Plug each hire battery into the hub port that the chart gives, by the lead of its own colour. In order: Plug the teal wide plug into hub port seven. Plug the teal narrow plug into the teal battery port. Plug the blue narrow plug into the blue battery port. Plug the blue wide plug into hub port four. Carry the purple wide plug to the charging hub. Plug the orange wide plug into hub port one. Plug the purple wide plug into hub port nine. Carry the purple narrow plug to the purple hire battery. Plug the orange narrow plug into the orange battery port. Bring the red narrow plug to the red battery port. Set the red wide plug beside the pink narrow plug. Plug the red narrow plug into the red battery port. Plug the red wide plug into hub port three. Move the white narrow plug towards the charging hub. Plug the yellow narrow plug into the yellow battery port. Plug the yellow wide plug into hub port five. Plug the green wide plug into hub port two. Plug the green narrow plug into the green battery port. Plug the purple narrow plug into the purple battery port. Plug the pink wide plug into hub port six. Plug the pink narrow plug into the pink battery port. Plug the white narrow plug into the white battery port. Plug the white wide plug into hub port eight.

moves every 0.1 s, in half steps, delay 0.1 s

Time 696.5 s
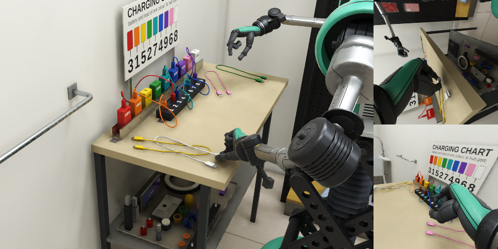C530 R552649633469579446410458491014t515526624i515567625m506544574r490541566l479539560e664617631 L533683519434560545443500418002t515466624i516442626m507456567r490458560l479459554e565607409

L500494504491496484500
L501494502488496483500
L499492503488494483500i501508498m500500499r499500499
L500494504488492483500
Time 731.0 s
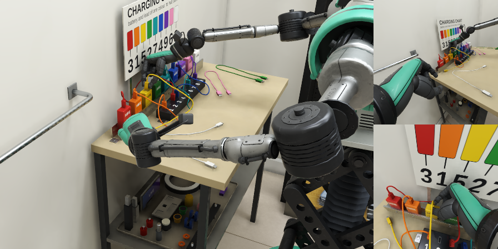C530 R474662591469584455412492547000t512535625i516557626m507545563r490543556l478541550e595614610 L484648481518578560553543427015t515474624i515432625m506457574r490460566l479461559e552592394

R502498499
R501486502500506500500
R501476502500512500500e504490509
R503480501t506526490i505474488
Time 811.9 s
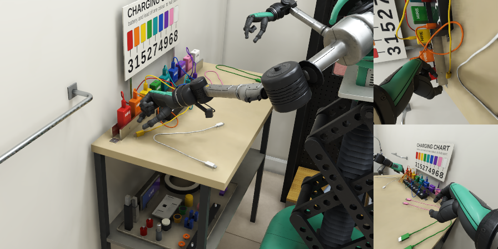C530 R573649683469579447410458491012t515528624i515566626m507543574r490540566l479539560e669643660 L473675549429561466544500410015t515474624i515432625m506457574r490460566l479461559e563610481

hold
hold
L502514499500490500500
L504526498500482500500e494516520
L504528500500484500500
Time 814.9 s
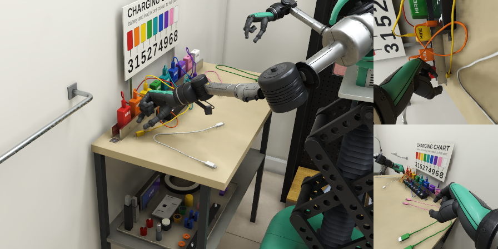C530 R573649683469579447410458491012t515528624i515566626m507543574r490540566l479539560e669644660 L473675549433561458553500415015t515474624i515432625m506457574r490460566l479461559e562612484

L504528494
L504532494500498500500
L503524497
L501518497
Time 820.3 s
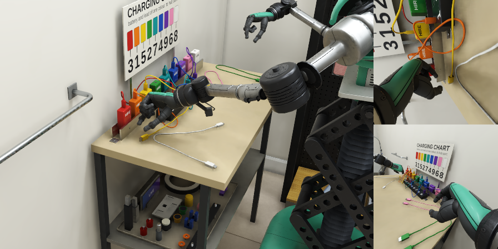C530 R573649683469579447410458491012t515528624i515566626m507543574r490540566l479539560e669643660 L474675546434561457554500416014t515474624i516433625m506456575r490460566l479461559e563611482

hold
hold
L501498502502494499500t500496500i500503500
L503496503504486498500t500497500m500500499
L506496504505476498500t500499500i500501500
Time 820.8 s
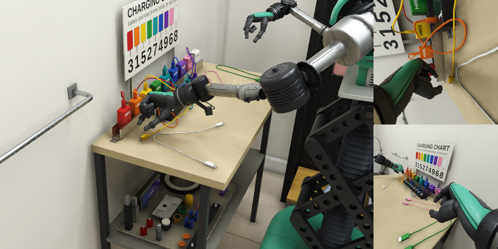C530 R573649683469579447410458490012t515528624i515566626m507543574r490540566l479539560e669643660 L474675547435562456557501418012t515472624i516434625m506456575r490460566l479461559e563611483

L506494504507470497500t500499500i500501500
L506494504507474497500t500495499i500505499m500500499r500500499l500500499
L505496502505480498500t500501500i499500500m500500501r499500500l500500501
Lt500497499i500504499m499500500r500500499l500500499
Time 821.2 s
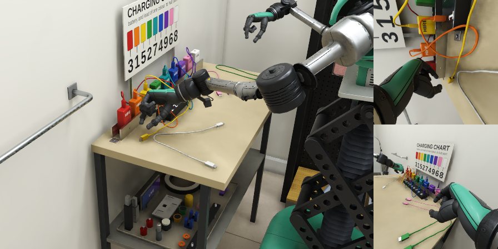C530 R573649683469579447410458491012t515528624i515566626m507543574r490540566l479539560e669643660 L476674547445566448571503430007t515469624i516438625m507456573r490460566l479461559e562613486

Lt500501501i500498501m500500501r500500501l500500501
Lt500498500i500502500r501500500l501500500
Lt500494499i501506498m500500497r500500498l501500498
Lt500501500i500499500m499500500r499500500l501500500
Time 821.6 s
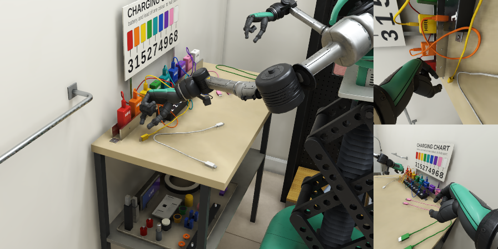C530 R573649683469579447410458490012t515528624i515566626m507543574r490540566l479539560e669643660 L476674547447566447573504432007t515469624i516438625m506457574r491460566l479461559e561614487

Li499496501m500500501r499500501l500500501
hold
hold
L500508500
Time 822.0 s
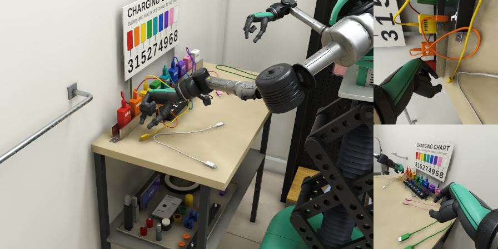C530 R573649683469579447410458491012t515528624i515566626m507543574r490540566l479539560e669643660 L476674547447566447573504432009t515470624i515436626m506456574r490460566l479461560e561614487

L501518502499498503500
L501530502e497510514
L501536502499498503500e498510516
L500532500
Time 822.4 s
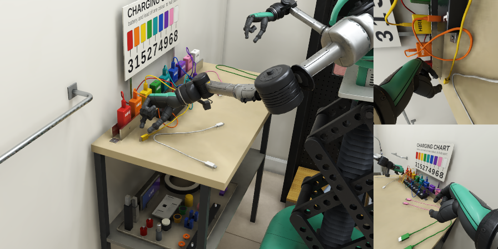C530 R573649683469579447410458491012t515528624i515566626m507543574r490540566l479539560e669643660 L476679547447565446574504432009t515470624i515436626m506456574r490460566l479461560e561616489

L503526501
L500518500
L500514500
L500510500
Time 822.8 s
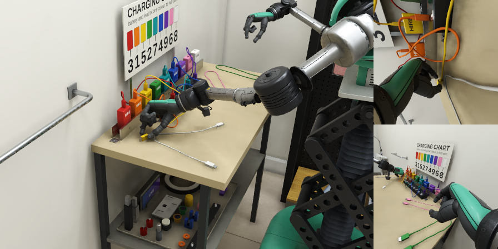C530 R573649683469579447410458490012t515528624i515566626m507543574r490540566l479539560e669643660 L476684547447565446574504433009t515470624i515436626m506456574r490460566l479461560e561618492

L500508500
hold
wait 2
Lt500496501i500506500
hold
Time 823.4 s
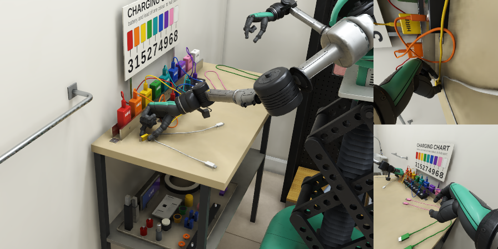C530 R573649683469579447410458491012t515528624i515566626m507543574r490540566l479539560e669643660 L476685548447565446574504433009t515470624i515436626m506456574r490460566l479461560e562618492

Lt501495500i501506500
Lt501494500i501506500
Lt501494500i501506500
Lt501494500i501506500
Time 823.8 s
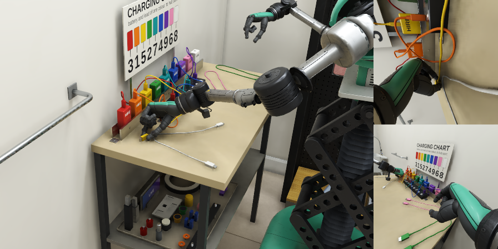C530 R573649683469579447410458491012t515528624i515566626m507543574r490540566l479539560e669643660 L476685547447565446574504433001t514466625i516443626m506456574r490460566l479461560e562618492

Lt501494497i501507497m500500499r500500499l500500499
Lt502489496i502512495m500500497r500500497l500500497
L499496498t501491496i501508496l501500497
L500488500t502489496i501504497m500500497r500500497
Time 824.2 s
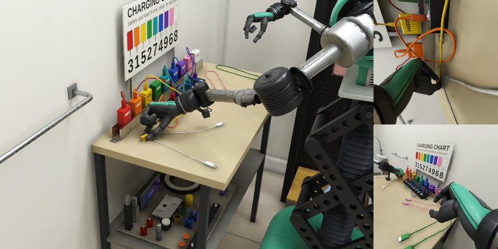C530 R573649683469579447410458491012t515528624i515566626m507543574r490540566l479539560e669643660 L476685548447565446574504433000t514466625i517447626m506456573r490460565l478461559e562618492

L500482500i501505497m500500497r500500497l501499497
L500480500t501491497i501507497m500500497
L500476500t501493498i501509497m500500497r500500497
L500470500m500500497r500499497l500500498
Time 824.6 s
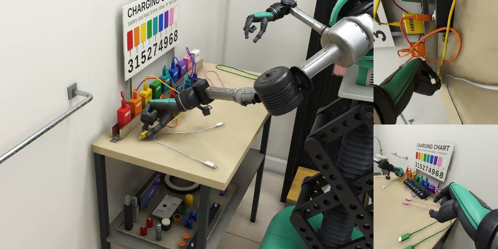C530 R573649683469579447410458491012t515528624i515566626m507543574r490540566l479539560e669643660 L476683547447565446574504433000t515463624i516444626m507456569r490460561l479460555e561617491

L500474500
Lm500500497r500499498l500499498
hold
hold
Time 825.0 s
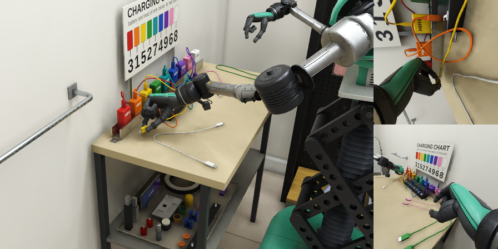C530 R573649683469579447410458491012t515528624i515566626m507543574r490540566l479539560e669643660 L476678547447565446574505433000t515464624i516445626m507456566r490459558l478460553e561616489

Lm500499499r500499499
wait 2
L506486504500498500500
L515472509502496499500
L524454516507492497500
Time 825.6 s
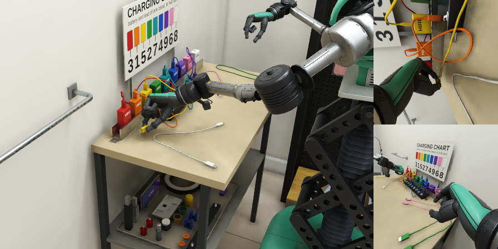C530 R573649683469579447410458491012t515528624i515566626m507543574r490540566l479539560e669643660 L476677548447565446574504433000t515464624i516445626m507455564r490458557l478459552e561616489

L536446523511486495500
L551450532513482494500t501492498i501509497m500500499r500499499
L563464540514478492500t502490497i502511496l500499499e493500514
L572480545518476490500t502488496i502513495e493508523
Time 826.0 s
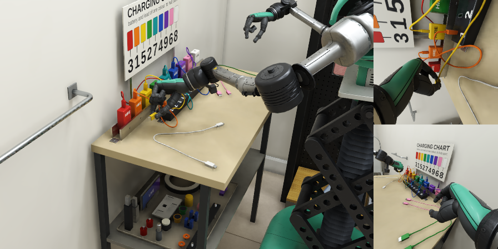C530 R573649683469579447410458490012t515528624i515566626m507543574r490540566l479539560e669643660 L482668551452569446579507439000t515464624i516445626m507455564r490458557l478459552e561614488

L578488549519474489500t502486496i503514495
L581492550519472489500t502485495i503516494
L581492550519472489500t502483494i503517493m500500499
L581494550520472491500
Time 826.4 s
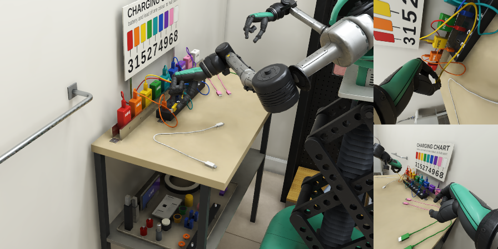C530 R573649683469579447410458491012t515528624i515566626m507543574r490540566l479539560e669643660 L499665561466579449589508454000t515464624i517445626m507455563r490457556l478458551e560617494

L578494549520472491500
L576494548519472489500t503484494e503526547
L570490546520472491500e503524547
L555486541520472496500e505522541
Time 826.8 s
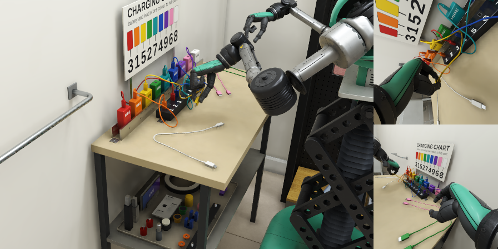C530 R573649683469579447410458490012t515528624i515566626m507543574r490540566l479539560e669643660 L518664573484589458597507477000t514463624i518445626m507455563r490457556l478458551e561623503

L539484535521472497500
L523480532524472500500t503487496i501515494
L515478528525470502500t503492498i500510497r499499499
L510476528525470502500t503493498i500508497e501504528
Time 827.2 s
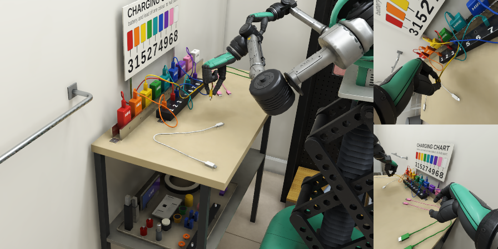C530 R573649683469579447410458491012t515528624i515566626m507543574r490540566l479539560e669643660 L527661581492595469600506495000t514463624i518445626m507455563r490457556l478458551e563628511

L510476528523470503500m500500501e471464519
L510478528523470503500r500500501e452434515
L509478525523470503500t501491497e455434513
L508480523524470505500t501489497i502511496e469450514
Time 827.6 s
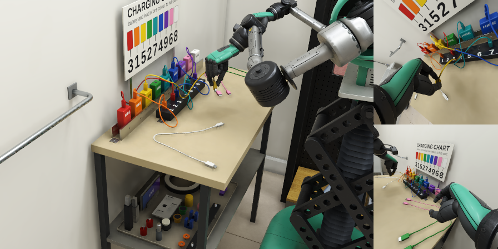C530 R573649683469579447410458490012t515528624i515566626m507543574r490540566l479539560e669643660 L530656588495599487597507521000t516464624i516445626m507455563r489457556l478458551e558622515

L506482524525470507500t501488496i502512495r500500499e479462516
L501488522523470507500t501490497i502511496m500500499e488474516
L497494519522470510500t501493498i501508498e492482517
L494498516521470513500e494488516
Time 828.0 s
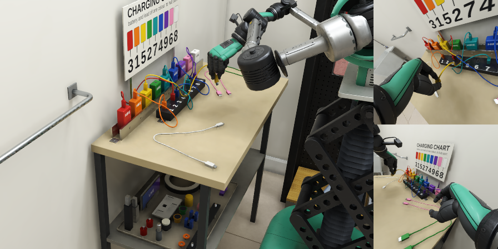C530 R573649683469579447410458490012t515528624i515566626m507543574r490540566l479539560e669643660 L531653594492600503590506543000t515464624i516445625m507455563r490457556l478458551e553613519

L489500516521470513500m500500501e495492518
L486500517520470515500i502509497r500500501e498494521
L483500521520470515500e500496524
L470500526518470516500e503498531
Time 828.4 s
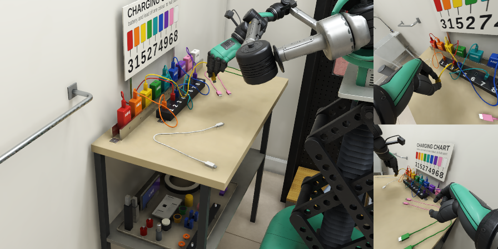C530 R573649683469579447410458491012t515528624i515566626m507543574r490540566l479539560e669643660 L528653598480597515577506563000t515464624i516445626m507455563r490457556l478458551e552612522

L455500533517470519500e505502541
L440500542515472520500e508502553
L431500546513472520500t501490497i501510496r500500499e511500561
L426500546513470520500t501488496i501511495m500500499e515496568
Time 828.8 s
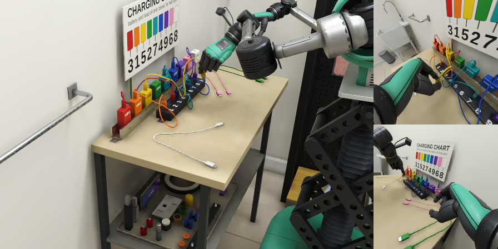C530 R573649683469579447410458491012t515528624i515566626m507543574r490540566l479539560e669643660 L519653605464591521561506579000t515464624i517445626m507455564r490457557l478458551e553612531

L430504544513472520500t501487496i502513495e521494572
L444514538513476519500t502485495i503515494e524498564
L459524527509482516500t502484494i503516493e524502555
L478542514507486510500t502483494i502517493e523512538
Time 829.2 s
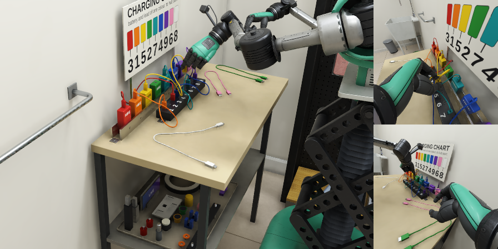C530 R573649683469579447410458490012t515528624i515566626m507543574r490540566l479539560e669643660 L504654614448583519542506590000t515464624i517445626m507455563r490457556l478458551e557611546

L492552506503492507500e522518525
L500556500502494505500e521520519
L502550499502494505500t502489496i501512495
L503540501502496504500t502493498i501508497
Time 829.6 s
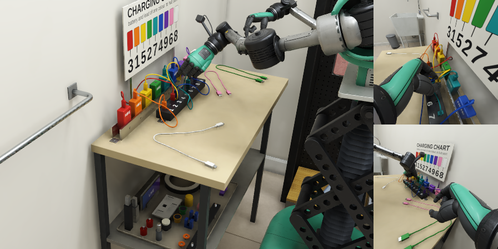C530 R573649683469579447410458491012t515528624i515566626m507543574r490540566l479539560e669643660 L501662616442579518535505593000t515463624i517445626m507455563r490457556l478458551e562614553

L504528498
L509514496
L514508492m500500501
L510502493
